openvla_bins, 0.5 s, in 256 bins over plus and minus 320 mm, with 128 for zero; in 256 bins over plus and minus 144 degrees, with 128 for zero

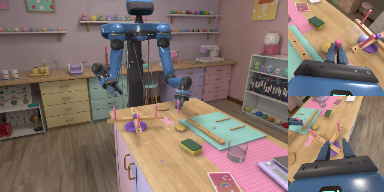R -159 -16 1165, 63 72 -30, -64 25 -73, 40. L 218 68 1220, -36 76 -54, -90 -13 42, 12. Base. Camera 594, -1 -95 -33

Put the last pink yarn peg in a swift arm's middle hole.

128 128 128 128 128 128 109 86 118 146 128 142 133 0 128 128 128
